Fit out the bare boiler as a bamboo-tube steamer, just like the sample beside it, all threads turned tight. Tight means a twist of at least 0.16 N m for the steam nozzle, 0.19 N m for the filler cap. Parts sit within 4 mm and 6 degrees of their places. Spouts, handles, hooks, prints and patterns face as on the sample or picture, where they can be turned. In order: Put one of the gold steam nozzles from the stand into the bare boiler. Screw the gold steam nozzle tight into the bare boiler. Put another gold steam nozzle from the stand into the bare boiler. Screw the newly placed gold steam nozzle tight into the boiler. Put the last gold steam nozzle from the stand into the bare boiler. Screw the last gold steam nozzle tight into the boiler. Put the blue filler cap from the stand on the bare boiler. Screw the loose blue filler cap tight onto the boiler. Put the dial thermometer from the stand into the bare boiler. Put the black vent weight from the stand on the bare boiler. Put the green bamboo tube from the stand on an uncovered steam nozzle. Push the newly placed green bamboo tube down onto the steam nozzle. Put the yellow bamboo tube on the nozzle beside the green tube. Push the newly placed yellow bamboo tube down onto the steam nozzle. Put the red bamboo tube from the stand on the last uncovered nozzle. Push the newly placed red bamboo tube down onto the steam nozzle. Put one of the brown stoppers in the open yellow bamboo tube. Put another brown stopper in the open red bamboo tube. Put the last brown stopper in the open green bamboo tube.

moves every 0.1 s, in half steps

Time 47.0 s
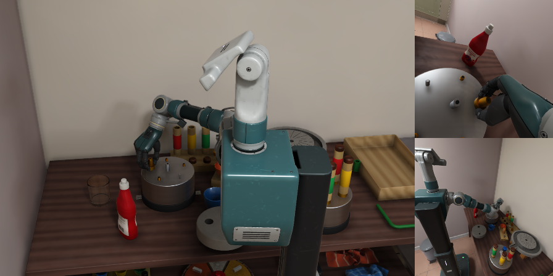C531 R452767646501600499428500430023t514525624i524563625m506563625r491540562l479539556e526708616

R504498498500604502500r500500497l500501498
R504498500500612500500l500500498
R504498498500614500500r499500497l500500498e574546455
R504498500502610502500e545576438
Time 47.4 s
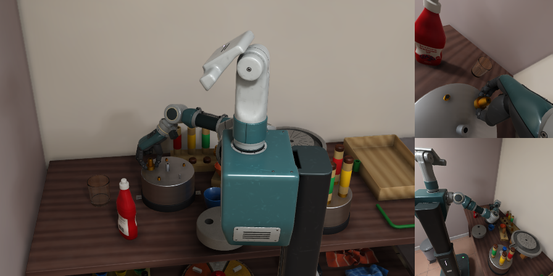C531 R452767647502600498400501498023t514526624i524564625m506563626r490540559l479540553e544714610

R504498500502608502500e521582435
R504498500500608500500t503518495i498489497r500501498l500501499
R504498500500610500500
R504498500502614500500e456562454
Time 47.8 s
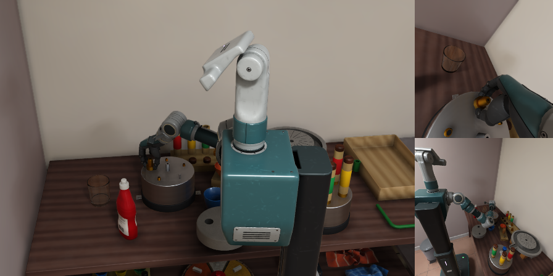C531 R452767647501600498425502566023t516526624i524564626m506563626r490541557l478541552e546728599

R504498498502618500500r500502499l500501499
R502498498500618500500
R502500498500618498500
R504500498500618498500e385524479
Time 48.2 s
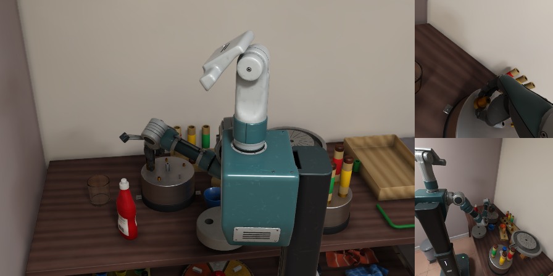C531 R452767647500600498497502600023t514525624i524563626m506563625r490542556l478542551e530739590

R504500498500614498500
R506500498500602498500
R504498496500578498500t504511498i499495498m500495498
R506498496500544498500t503501500i500501500m500499500
